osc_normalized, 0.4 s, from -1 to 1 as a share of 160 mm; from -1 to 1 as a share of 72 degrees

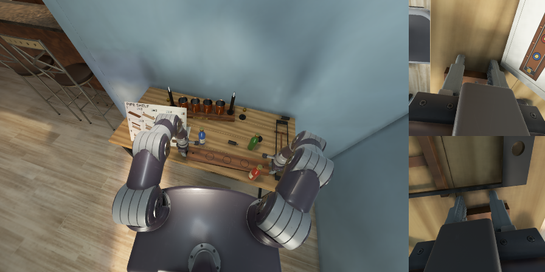R 408 -404 15, 0 0 -100, -99 12 0, 40. L 478 186 16, 0 0 -100, 99 -12 0, 40. Base. Camera 14 5 970, 54 5 -84, 9 -100 0

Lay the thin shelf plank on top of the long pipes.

[0.005, 0.034, -0.012, 0.000, 0.000, 0.000, 0.14, -0.006, -0.036, -0.014, 0.000, 0.000, 0.000, 0.15, 0.000, 0.000, 0.000]
